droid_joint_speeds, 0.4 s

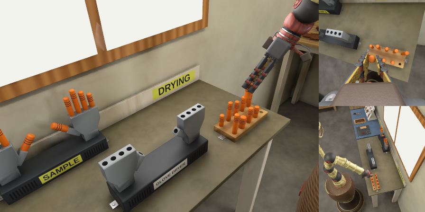R joints 23 -7 19 126 41 37 -65, 467 -63 222, 34 28 -90, 22 -95 -22, 22. Torso joints 246. Base. Camera 162 642 651, 62 -53 -57, -69 -72 -8

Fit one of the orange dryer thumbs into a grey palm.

[-0.46, -0.05, -0.01, 0.03, 0.31, -0.01, 0.47, 0.89, 0.000, 0.000, 0.000, 0.000]
